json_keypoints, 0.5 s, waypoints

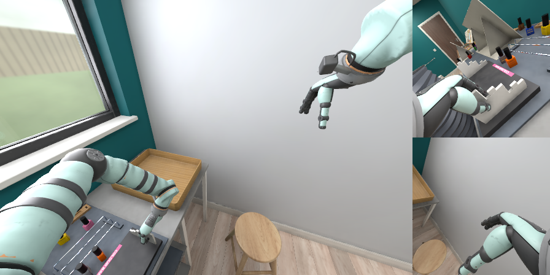R 495 -200 558, 0 0 -100, 100 0 0, 81, tips 13 -10 103, 18 89 104, 3 90 105. L 354 302 76, -4 21 -98, 97 -22 -9, 2, tips 13 -32 105, 20 -47 106, 3 -46 105. Base. Head 9 27. Camera 121 15 695, 85 14 -51, 16 -99 -1
{"right": {"points": [494.5, -200.3, 677.7, 444.5, -200.2, 557.6, 545.1, -200.3, 557.8], "thumb": [12.6, -10.4, 103.3], "index": [17.8, 89.0, 104.3], "middle": [3.4, 89.6, 105.3]}, "left": {"points": [359.4, 275.9, 193.4, 364.9, 299.2, 75.3, 344.0, 304.0, 77.2], "thumb": [12.7, -32.0, 105.3], "index": [20.2, -46.8, 105.9], "middle": [2.8, -45.6, 105.4]}, "base": [0.0, 0.0, 0.000], "head": [0.162, 0.464]}

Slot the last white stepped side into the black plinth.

{"right": {"points": [494.9, -200.6, 677.7, 444.5, -200.7, 557.7, 545.1, -200.7, 557.6]}, "left": {"points": [362.0, 286.8, 192.2, 365.5, 303.4, 72.9, 345.6, 308.0, 74.7], "thumb": [14.3, -43.9, 101.2], "index": [19.3, -42.6, 104.5], "middle": [3.2, -41.5, 103.7]}, "base": [0.3, -0.2, -0.001]}
